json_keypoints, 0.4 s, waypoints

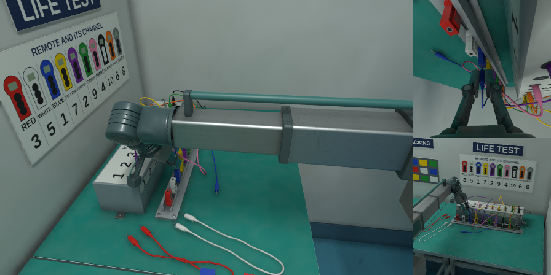R 186 769 89, 55 -19 -81, 34 94 0, 10. Base. Camera -385 571 538, 83 15 -53, 16 -99 -4
{"arm": {"points": [120.8, 792.7, 186.3, 181.2, 755.0, 88.5, 191.4, 783.6, 88.5]}, "base": [0.0, 0.0, 0.000]}

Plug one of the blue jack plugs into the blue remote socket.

{"arm": {"points": [121.1, 792.7, 172.6, 183.0, 759.9, 74.7, 189.7, 778.7, 74.6]}, "base": [-0.2, 0.0, 0.000]}
